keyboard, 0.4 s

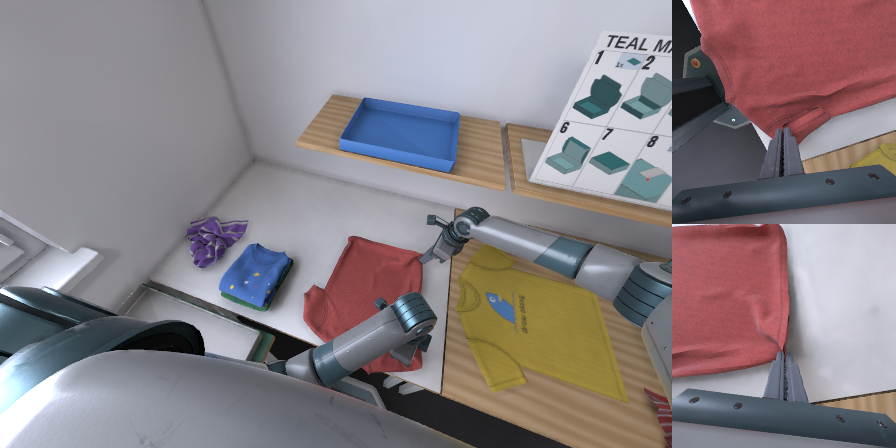R 313 767 437, -19 97 13, 58 0 81, 3. L 199 766 137, 16 98 -10, 55 0 84, 3. Base. Head 18 52. Camera 1593, 0 79 61, 100 0 0

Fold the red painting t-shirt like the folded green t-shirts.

R> a7 r4 w1 k1 e15 l1 x3 L> a5 r22 w3 k1 e1 l2 z2
